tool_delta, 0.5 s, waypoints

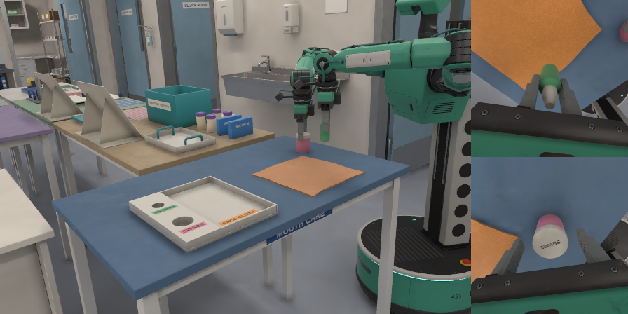R 234 409 1500, 0 100 0, 28 0 96, 84. L 280 334 1300, -1 100 0, 30 0 96, 30. Base. Camera 1298, -2 31 95, 100 6 0

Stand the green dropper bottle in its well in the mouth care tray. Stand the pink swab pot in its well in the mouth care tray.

R500500522500500500463 L500501500500499499492 B500500500
